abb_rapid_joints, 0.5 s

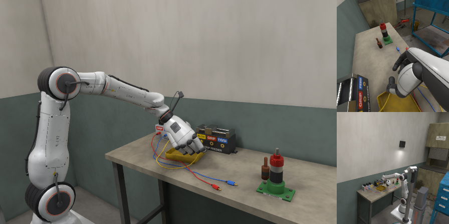R joints 6 9 107 -67 70 145, 632 -224 942, 63 -25 -74, -59 -76 -25, 12, tips 24 43 155, 25 91 157, 8 62 105, -14 57 93, -31 55 83. Torso joints 365. Base. Camera -213 -705 1355, 77 59 -24, 59 -80 -8
MoveAbsJ [5.6,9.0,106.6,-67.2,70.1,145.0], vmax, fine, tool0;
g_MoveTo 11.9;
Set_thumb [23.9,43.1,154.6];
Set_index [24.8,90.8,156.6];
Set_middle [8.5,61.8,105.1];
Set_ring [-14.1,56.7,93.3];
Set_little [-30.7,55.5,83.4];
Set_torso [365.0];
Set_base [0.0,0.0,0.0];

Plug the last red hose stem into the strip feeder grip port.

MoveAbsJ [14.6,12.8,98.8,-63.7,96.1,137.3], vmax, fine, tool0;
g_MoveTo 11.6;
Set_thumb [24.7,43.0,154.6];
Set_index [24.7,90.5,156.5];
Set_middle [8.3,62.0,105.5];
Set_ring [-14.1,56.7,94.0];
Set_little [-30.3,55.5,83.9];
Set_base [0.2,0.1,0.0];
